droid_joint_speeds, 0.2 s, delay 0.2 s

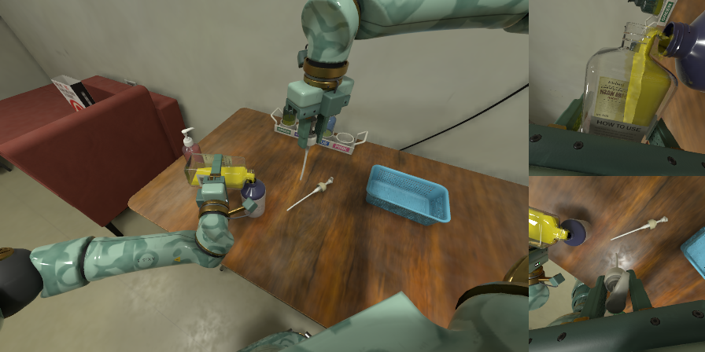R joints 141 47 -122 112 -94 98 -162, 450 -236 301, -2 0 -100, 13 -99 0, 29. L joints 74 15 -105 103 -6 -95 -139, 555 -39 175, 96 -28 1, 3 3 -100, 72. Torso joints 273. Base. Head -20 48. Camera 167 -27 556, 63 -23 -74, -34 -94 0

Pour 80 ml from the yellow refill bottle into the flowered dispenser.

[0.00, 0.00, 0.00, 0.00, 0.00, 0.00, 0.00, 0.78, -0.10, 0.01, 0.06, -0.04, -0.07, 0.09, 0.22, 0.40, 0.000, 0.000, 0.000, 0.00, 0.00, 0.00]
